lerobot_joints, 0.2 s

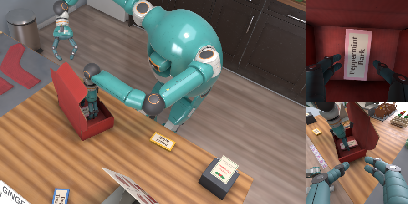R joints 92 102 -70 109 140 -44 35, 523 -254 190, 32 69 -65, 91 -42 1, 36, tips 0 -27 145, 12 26 146, -12 26 146. L joints 100 28 -64 82 -110 92 -22, 547 -29 36, 13 -2 -99, -7 -100 1, 76, tips 0 47 145, 12 -46 147, -12 -45 147. Torso joints 392. Base. Camera 1001 817 1128, -50 -48 -72, -77 63 12
{"right_j1.pos": 92.3, "right_j2.pos": 102.4, "right_j3.pos": -69.5, "right_j4.pos": 109.2, "right_j5.pos": 140.3, "right_j6.pos": -44.3, "right_j7.pos": 35.0, "right_grip.pos": 28, "right_thumb_x.pos": 0.0, "right_thumb_y.pos": -26.8, "right_thumb_z.pos": 145.3, "right_index_x.pos": 11.5, "right_index_y.pos": 26.2, "right_index_z.pos": 146.5, "right_middle_x.pos": -11.5, "right_middle_y.pos": 25.5, "right_middle_z.pos": 146.4, "left_j1.pos": 100.4, "left_j2.pos": 28.5, "left_j3.pos": -64.1, "left_j4.pos": 82.0, "left_j5.pos": -109.9, "left_j6.pos": 92.1, "left_j7.pos": -21.7, "left_grip.pos": 60, "left_thumb_x.pos": 0.0, "left_thumb_y.pos": 47.1, "left_thumb_z.pos": 145.4, "left_index_x.pos": 11.5, "left_index_y.pos": -45.6, "left_index_z.pos": 146.8, "left_middle_x.pos": -11.5, "left_middle_y.pos": -45.5, "left_middle_z.pos": 146.8, "t1.pos": 392.3, "forward.pos": 0.0, "left.pos": 0.0, "turn_left.pos": 0.0}

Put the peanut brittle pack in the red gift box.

{"right_j1.pos": 92.3, "right_j2.pos": 102.5, "right_j3.pos": -69.5, "right_j4.pos": 109.3, "right_j5.pos": 140.3, "right_j6.pos": -44.3, "right_j7.pos": 35.0, "right_grip.pos": 28, "right_thumb_x.pos": 0.0, "right_thumb_y.pos": -27.0, "right_thumb_z.pos": 145.3, "right_index_x.pos": 11.5, "right_index_y.pos": 26.5, "right_index_z.pos": 146.4, "right_middle_x.pos": -11.5, "right_middle_y.pos": 25.7, "right_middle_z.pos": 146.4, "left_j1.pos": 101.6, "left_j2.pos": 29.6, "left_j3.pos": -63.1, "left_j4.pos": 85.2, "left_j5.pos": -108.4, "left_j6.pos": 94.3, "left_j7.pos": -19.7, "left_grip.pos": 60, "left_thumb_x.pos": 0.0, "left_thumb_y.pos": 47.6, "left_thumb_z.pos": 145.4, "left_index_x.pos": 11.5, "left_index_y.pos": -45.4, "left_index_z.pos": 146.8, "left_middle_x.pos": -11.5, "left_middle_y.pos": -45.6, "left_middle_z.pos": 146.9, "t1.pos": 392.3, "forward.pos": 0.0, "left.pos": 0.0, "turn_left.pos": 0.0}
